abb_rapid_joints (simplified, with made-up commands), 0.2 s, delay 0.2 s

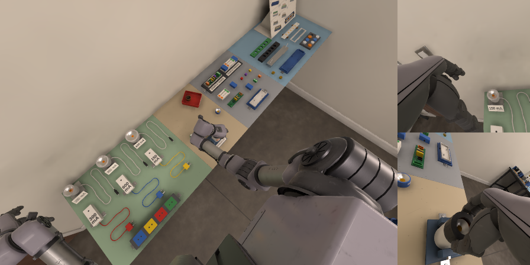R joints 4 0 67 -30 -93 128, 343 -373 99, 1 0 -100, -55 -84 0, 49, tips 15 14 124, 23 79 125, 5 77 125, -12 43 56, -28 40 50. L joints 17 18 96 2 -69 31, 588 419 362, 19 -3 -98, -88 -46 -15, 96, tips 15 12 123, 26 -105 124, 5 -106 125, -16 -106 122, -40 -102 103. Torso joints 711. Base. Camera 197 -41 998, 24 -27 -93, -74 -67 0
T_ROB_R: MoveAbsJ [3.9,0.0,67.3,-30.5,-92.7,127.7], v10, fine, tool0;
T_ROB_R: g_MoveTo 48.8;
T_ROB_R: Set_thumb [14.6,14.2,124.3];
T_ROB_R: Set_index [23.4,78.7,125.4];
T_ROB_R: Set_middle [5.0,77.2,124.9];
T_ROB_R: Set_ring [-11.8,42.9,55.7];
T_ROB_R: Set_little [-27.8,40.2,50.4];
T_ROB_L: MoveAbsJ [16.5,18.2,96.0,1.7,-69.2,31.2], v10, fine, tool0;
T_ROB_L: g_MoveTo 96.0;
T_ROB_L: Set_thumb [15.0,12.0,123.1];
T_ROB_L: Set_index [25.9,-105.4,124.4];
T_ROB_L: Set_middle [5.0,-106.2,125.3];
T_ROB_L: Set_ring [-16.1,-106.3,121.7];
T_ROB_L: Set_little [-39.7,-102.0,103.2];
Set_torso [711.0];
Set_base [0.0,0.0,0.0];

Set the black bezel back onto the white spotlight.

T_ROB_R: MoveAbsJ [11.4,2.4,59.5,-17.7,-102.3,147.1], v300, fine, tool0;
T_ROB_R: g_MoveTo 50.7;
T_ROB_R: Set_thumb [14.6,13.1,124.3];
T_ROB_R: Set_index [23.4,79.1,124.5];
T_ROB_R: Set_middle [5.0,77.6,125.1];
T_ROB_R: Set_ring [-11.8,42.9,55.6];
T_ROB_R: Set_little [-27.8,40.3,50.3];
T_ROB_L: MoveAbsJ [16.6,18.3,96.0,1.8,-69.3,31.1], v10, fine, tool0;
